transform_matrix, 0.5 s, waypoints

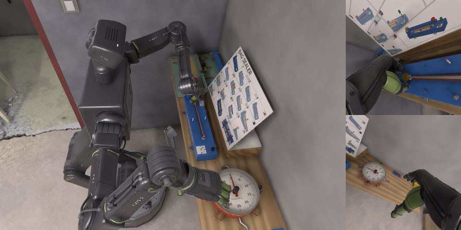R 343 -478 429, 0 0 -100, 100 0 0, 96, tips 15 -12 123, 21 106 124, 4 106 125, -13 107 122, -28 104 102. L 426 162 83, -14 18 -97, -82 -57 1, 17, tips 15 -24 124, 15 -69 125, 6 -44 74, -10 -41 66, -21 -39 59. Base. Camera 233 -730 1095, 5 62 -79, 100 -5 3
right matrix: -0.002 1.000 0.000 0.343 1.000 0.002 -0.001 -0.478 -0.001 0.000 -1.000 0.429; gripper: 0.096; thumb: 0.015 -0.012 0.123; index: 0.021 0.106 0.124; middle: 0.004 0.106 0.125; ring: -0.013 0.107 0.122; little: -0.028 0.104 0.102
left matrix: 0.553 -0.821 -0.142 0.426 -0.800 -0.571 0.185 0.162 -0.232 0.011 -0.973 0.083; gripper: 0.017; thumb: 0.015 -0.024 0.124; index: 0.015 -0.069 0.125; middle: 0.006 -0.044 0.074; ring: -0.010 -0.041 0.066; little: -0.021 -0.039 0.059
base: 0.000 0.000 0.000

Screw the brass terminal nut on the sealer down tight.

left matrix: 0.554 -0.821 -0.142 0.426 -0.800 -0.571 0.185 0.162 -0.233 0.011 -0.973 0.083; gripper: 0.000; thumb: 0.018 -0.053 0.115; index: 0.019 -0.041 0.116; middle: 0.006 -0.044 0.072; ring: -0.010 -0.041 0.063; little: -0.021 -0.039 0.057
